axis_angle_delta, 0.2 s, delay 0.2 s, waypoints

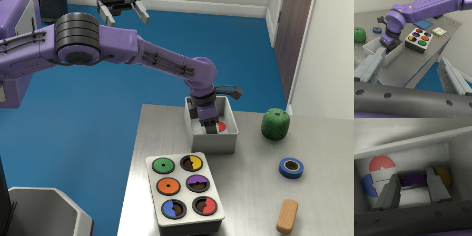R 650 -165 19, 26 2 -96, 9 -100 0, 47. L 408 27 257, 46 -85 -25, -87 -49 5, 94. Camera 496 -1205 869, 4 79 -61, 100 -1 5

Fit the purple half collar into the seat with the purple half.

right position: 0.0 0.0 2.3; rotation: -0.44 0.80 0.41 0.3; gripper: 4.6
left position: 0.1 0.0 0.0
